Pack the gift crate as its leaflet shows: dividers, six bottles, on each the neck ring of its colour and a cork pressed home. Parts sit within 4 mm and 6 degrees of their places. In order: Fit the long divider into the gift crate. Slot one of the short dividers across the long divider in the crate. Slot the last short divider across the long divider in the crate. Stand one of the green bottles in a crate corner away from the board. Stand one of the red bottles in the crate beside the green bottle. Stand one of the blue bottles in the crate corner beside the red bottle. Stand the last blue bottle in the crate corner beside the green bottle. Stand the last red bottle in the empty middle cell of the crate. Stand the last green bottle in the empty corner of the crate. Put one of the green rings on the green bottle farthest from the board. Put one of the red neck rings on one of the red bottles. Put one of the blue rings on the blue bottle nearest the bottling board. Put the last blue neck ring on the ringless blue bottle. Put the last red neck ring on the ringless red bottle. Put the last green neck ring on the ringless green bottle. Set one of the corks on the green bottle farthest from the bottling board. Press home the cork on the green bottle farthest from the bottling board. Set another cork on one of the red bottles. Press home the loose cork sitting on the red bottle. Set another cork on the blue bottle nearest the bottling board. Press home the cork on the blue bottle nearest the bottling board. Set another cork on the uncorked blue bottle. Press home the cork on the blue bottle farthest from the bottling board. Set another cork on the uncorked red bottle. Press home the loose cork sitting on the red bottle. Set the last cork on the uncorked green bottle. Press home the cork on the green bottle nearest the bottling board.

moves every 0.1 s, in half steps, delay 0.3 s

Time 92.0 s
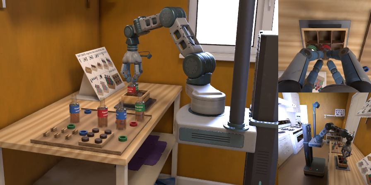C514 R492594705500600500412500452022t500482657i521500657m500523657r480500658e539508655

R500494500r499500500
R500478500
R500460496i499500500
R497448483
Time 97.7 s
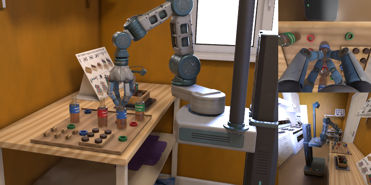C514 R482595599500600500412500452016t500483657i519500657m500519658r483500657e542494616

R505464597t500511495i484500492m500482491r515500492
R507474602t500512494i482500491m500480489r516500491
R507478602
R506478604
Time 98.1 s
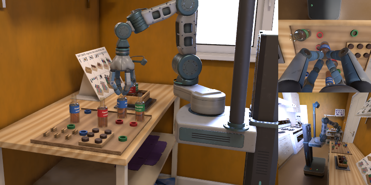C514 R483586612500600500412500452016t500483657i519500657m500518658r483500657e548493620

R506480604i483500491
R506480604
R507480602
R507480602e494508530
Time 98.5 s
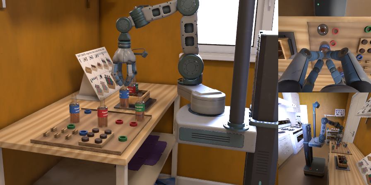C514 R484581634500600499412500452016t500484657i518500657m500518658r483500657e552493623

R506480604
R507480605
R506480604
R504482603
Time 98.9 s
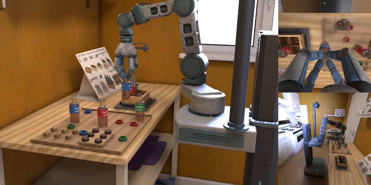C514 R485577656500600499412500452016t500484657i518500657m500518658r483500657e550494629

R506486604
R507496593
R506510577
R502522553
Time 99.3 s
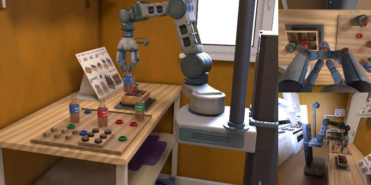C514 R487573678500600499412500452016t500484657i518500657m500518658r483500657e546497637

R501530525
R499524506
R499512497
R499502497
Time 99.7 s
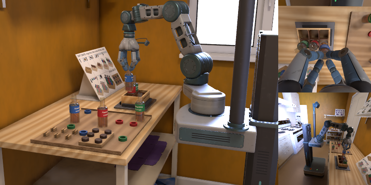C514 R488576693500600499412500452016t500484657i518500657m500518658r483500657e541501645

hold
hold
R499500497
R500504496
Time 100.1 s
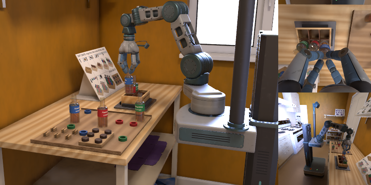C514 R488579693500600500412500452016t500484657i518500657m500518658r483500657e541502646

R500506496
R501508498
R500510500
R500510500
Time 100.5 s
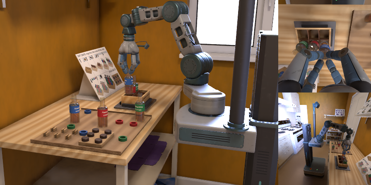C514 R488580692500600500412500452016t500484657i518500657m500518658r483500657e541501646

R501510498
R501510498t500511495m501480490
R500510500m501480490r516501492
R500510500m501480490r516501492
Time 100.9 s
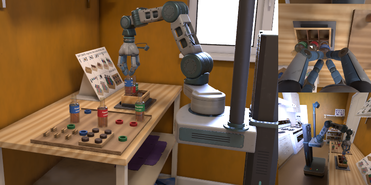C514 R488582692500600500412500452016t500484657i518500657m500518658r483500657e541502646

R500510500i482501490m501480489
R500510500m501480489r516501491
R500510500m501480489r516501491
R500510500m501480489r516501491
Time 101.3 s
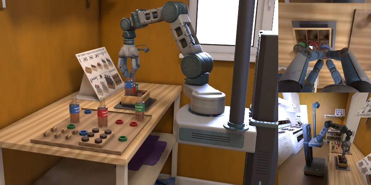C514 R488584692500600500412500452016t500484657i518500657m500518658r483500657e541502646

R500510500m501480489r516501491
R500510500m502480489r516501491
R500510500m502480489r516501491
R501510498m502480489r516501491
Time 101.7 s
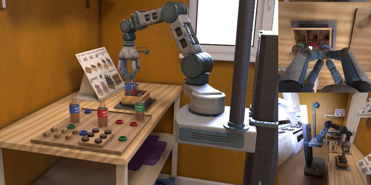C514 R488587692500600500412500452016t500484657i518500657m500518658r483500657e540502647

R501510498i482501490m502480489r516501491
R500510500i482501490m502480489r516501491
R500510500i482501490m502480489r516501491
R500510500i482501490m502480489r516501491
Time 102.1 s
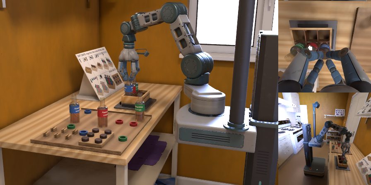C514 R488590692500600500412500452016t500484657i518500657m500518658r483500657e540503647

R500510500i482501490m502480489r516501491
R500510500i482501490m502480489r516501491
R500510500i482501490m502480489r516501491
R501510498i482501490m502480489r516501491
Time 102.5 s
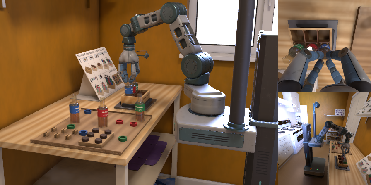C514 R488592692500600500412500452016t500484657i518500657m500518658r483500657e539503647

R501508498i482501490m502480489r516501491
Ri483501491m502480490r516501492
Ri483501491m502480490r516501492
Ri483501491m502480490r516501492
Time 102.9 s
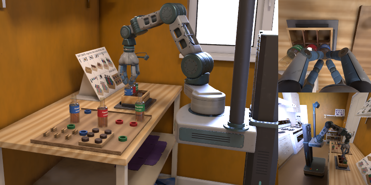C514 R488594692500600500412500452016t500484657i518500657m500518658r483500657e539504648

Ri483501490m502480489r516501491
R500498500i483501491m502480489r516501492
Ri483501491m502480489r516501492
Ri483501491m502480489r516501491
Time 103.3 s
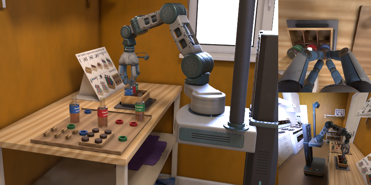C514 R488594692500600500412500452016t500484657i518500657m500518658r483500657e539504648

R500500500i483501491m502480489r516501491
Rt500510495i484501492m502482490r515501492
Rt500504498i493500497m501492496r507500497
Rt500499500i501500500m500501500r499500500
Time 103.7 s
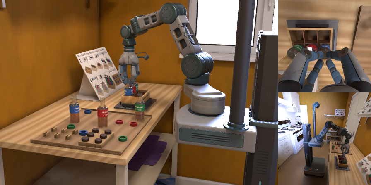C514 R488594692500600500412500452016t500484657i518500657m500518658r483500657e539504648

Rt500497500i502500500m500502500r497500500
Rt500496500i504500500m500504500r496500500
Rt500490500i510500500m500509500r490500500
Rm500508499r492500500
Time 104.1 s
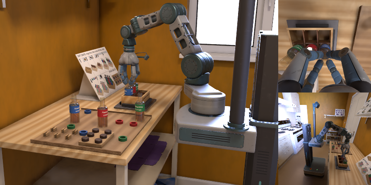C514 R488594692500600500412500452019t500482657i520500657m500520658r481500657e539504648

Ri504500500
Rm500501500
R500488500
R501470498
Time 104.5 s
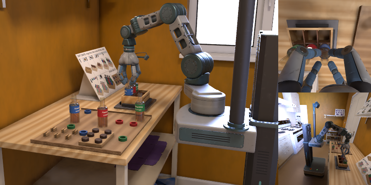C514 R488594692500600500412500452036t500473657i528500657m500527658r473500657e539504648

R494454490
R485448481
R466454460
R449468436
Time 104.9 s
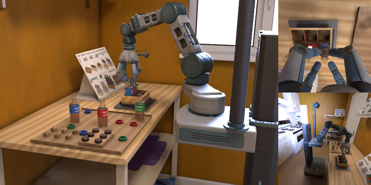C514 R488590692500600500412500452037t500472657i528500657m500528658r472500657e539503647

R435478420
R431488415
R431492415
R433494416
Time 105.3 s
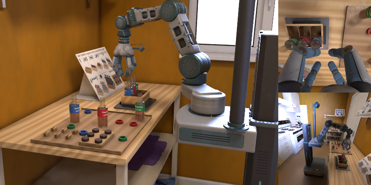C514 R480581682500600500412500452037t500472657i528500657m500528658r472500657e538501642

R431494415
R431496415499500502500
R431496415
R433494416
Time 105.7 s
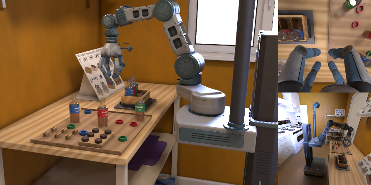C514 R465579664500600500412500452037t500472657i528500657m500528658r472500657e530500635

R431494415
R431496415e447516471
R433496415
R433498416
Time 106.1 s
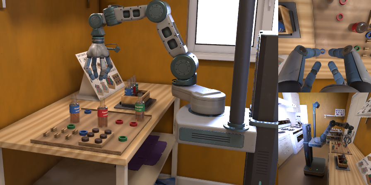C514 R450578646500600500412500453037t500472657i528500657m500528658r472500657e521501628

R435504420
R441514427
R457522447
R475526469
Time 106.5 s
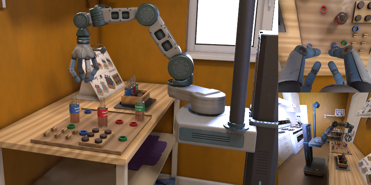C514 R436578628500600500412500453037t500472657i528500657m500528658r472500657e509505621

R488520487
hold
hold
hold
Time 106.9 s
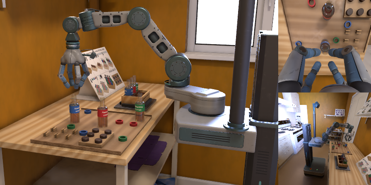C514 R428582618500600500412500453037t500472657i528500657m500528658r472500657e500508615

R502518501
R502536501
R501550503
R501552503
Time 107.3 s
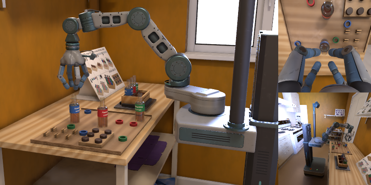C514 R428583618499600500412499453037t500472657i528500657m500528658r472500657e500509615

R502544501
R500530500
R500516500
hold
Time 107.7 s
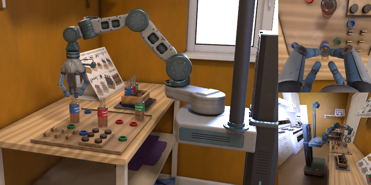C514 R428593618500600500412500452037t500472657i528500657m500528658r472500657e498510615

hold
hold
Rt500505500i496500501m500494500r504500501
hold
Rt500505500i495500500m500494500r505500500
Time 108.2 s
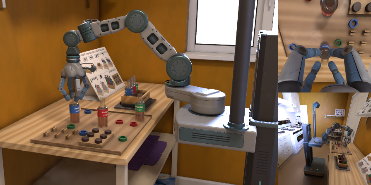C514 R428596618500600500412500453037t500472657i528500657m500528658r472500657e498511616

Rt500505500i494500500m500494500r506500500
Rt500505500i494500500m500494500r506500500
Rt500505500i494500500m500494500r505500500
Rt500505500i494500500m500499500r506500500
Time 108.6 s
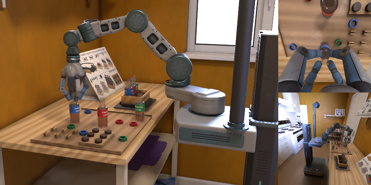C514 R428596618500600500412500453026t500477658i523500658m500522658r476500658e498511616

Rt500501499i497500499m500497498r502500499
Rt500505497i491500495m500489495r508500496
Rt500509495i484500491m500482491r515500492
Rt500512494i480500489m500479489r519500490
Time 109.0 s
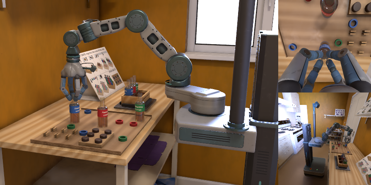C514 R428596618499600500412499452019t500481658i519500659m500519659r481500658e498511616

Ri481500490
R504488502m500481490
R506468505t500510496i484500492m500484492r515500492
R519448521t500508496i487500493m500486493r512500493
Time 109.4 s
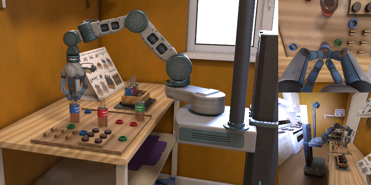C514 R428596618500600500412500452016t500482657i518500658m500517658r482500657e498511616

R536438543i486500493m500485493r513500493
R552438565t500510495i484500491m500483491r515500492
R562444576t500511495i482500491m500481490r517500491
R564450577i481500490r518500490e560480537
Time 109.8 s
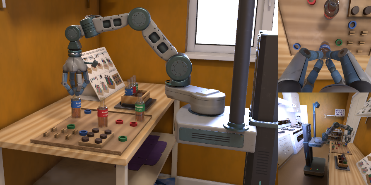C514 R430589621499600500412499452016t500482657i518500658m500517658r482500657e500509616

R566454578e558484536
R567456579e555484533
R566456578e553486529
R566456578
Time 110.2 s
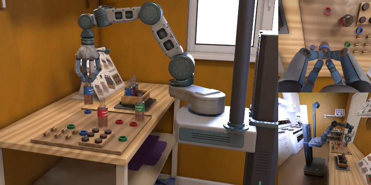C514 R443578637499600500412499453016t500482657i518500658m500517658r482500657e513503623

R566456578
R567456579
R565458580
R567462581
